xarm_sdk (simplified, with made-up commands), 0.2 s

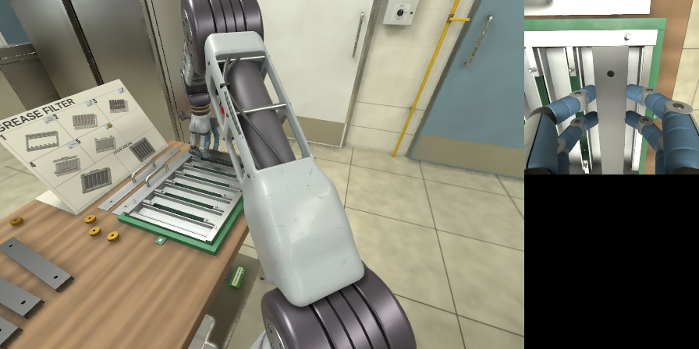R 918 -281 67, 0 1 -100, 38 -92 0, 30, tips 19 -23 146, 18 23 146, -18 23 146, -18 -24 146. Base. Camera 277 126 535, 53 -58 -62, -74 -67 0
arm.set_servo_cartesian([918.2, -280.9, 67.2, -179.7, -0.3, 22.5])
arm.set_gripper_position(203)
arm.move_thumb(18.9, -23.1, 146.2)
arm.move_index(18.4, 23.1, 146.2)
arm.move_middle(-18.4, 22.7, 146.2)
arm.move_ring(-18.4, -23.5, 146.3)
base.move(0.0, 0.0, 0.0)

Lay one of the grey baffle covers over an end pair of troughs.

arm.set_servo_cartesian([919.1, -278.8, 64.2, -179.8, -0.8, 21.5])
arm.set_gripper_position(103)
arm.move_thumb(18.8, -6.9, 140.4)
arm.move_index(18.4, -0.9, 136.2)
arm.move_middle(-18.4, -1.3, 137.2)
arm.move_ring(-18.4, 0.1, 137.5)
base.move(0.0, -0.1, 0.0)
